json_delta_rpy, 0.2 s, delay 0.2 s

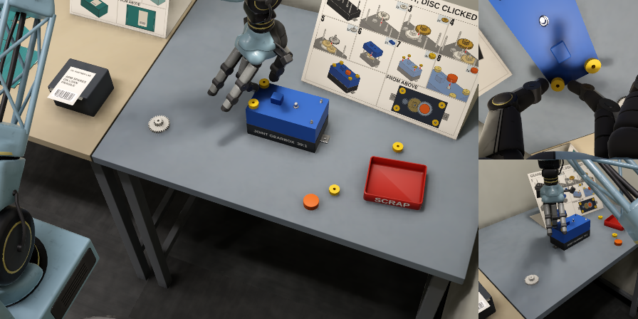R 747 -237 119, 0 0 -100, -83 56 0, 32, tips 0 -29 175, 30 125 157, 0 27 178, -30 125 157. Base. Camera -259 -683 1291, 52 28 -80, 39 -92 -6

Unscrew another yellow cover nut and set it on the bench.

{"arm": {"grip": 0.13, "thumb": {"thumb_x": 0.0, "thumb_y": 0.0, "thumb_z": 1.0}, "middle": {"middle_x": 0.0, "middle_y": -4.0, "middle_z": -3.0}}}
